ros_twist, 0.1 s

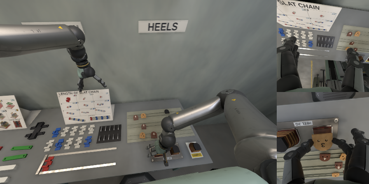R 290 -176 868, 2 2 -100, 4 100 2, 47, tips 0 -33 144, 23 78 145, 0 31 146, -23 78 145. L 640 221 1197, 0 0 -100, 0 -100 0, 126, tips 0 76 145, 23 -74 147, 0 -74 147, -23 -74 147. Base. Camera 137 -12 1593, 71 -10 -69, -14 -99 0

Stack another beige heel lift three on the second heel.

right_twist: {linear: {x: 0.000, y: 0.000, z: -0.040}, angular: {x: 0.00, y: 0.00, z: 0.00}}
right_gripper: {position: 0.032}
right_thumb: {thumb_x: 0.000, thumb_y: 0.000, thumb_z: 0.000}
right_index: {index_x: 0.000, index_y: 0.000, index_z: 0.000}
right_middle: {middle_x: 0.000, middle_y: 0.000, middle_z: 0.000}
right_ring: {ring_x: 0.000, ring_y: 0.000, ring_z: 0.000}
left_twist: {linear: {x: 0.000, y: 0.000, z: 0.000}, angular: {x: 0.00, y: 0.00, z: 0.00}}
left_gripper: {position: 0.126}
left_thumb: {thumb_x: 0.000, thumb_y: 0.000, thumb_z: 0.000}
left_index: {index_x: 0.000, index_y: 0.000, index_z: 0.000}
left_middle: {middle_x: 0.000, middle_y: 0.000, middle_z: 0.000}
left_ring: {ring_x: 0.000, ring_y: 0.000, ring_z: 0.000}
cmd_vel: {linear: {x: 0.000, y: 0.000}, angular: {z: 0.00}}
